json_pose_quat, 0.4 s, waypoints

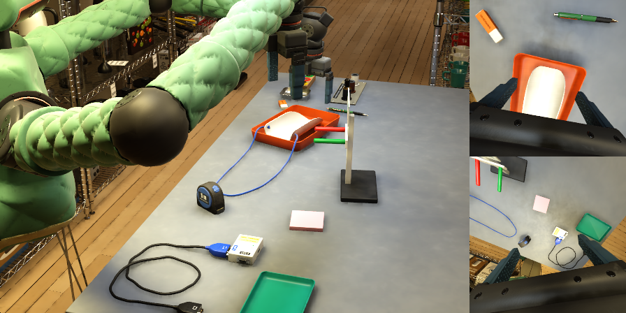R 584 -415 360, 0 0 -100, 0 -100 0, 110. L 925 133 96, -1 0 -100, 53 -85 0, 110. Camera -23 -1717 871, 32 85 -43, 93 -36 -2
{"right": {"position": [0.584, -0.415, 0.360], "rotation": [0.001, -1.000, 0.001, 0.001], "gripper": 0.110}, "left": {"position": [0.925, 0.133, 0.096], "rotation": [0.001, 0.961, 0.278, -0.003], "gripper": 0.110}}

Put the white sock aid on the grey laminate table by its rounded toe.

{"right": {"rotation": [0.000, -1.000, 0.001, 0.000]}, "left": {"position": [0.926, 0.132, 0.027]}}
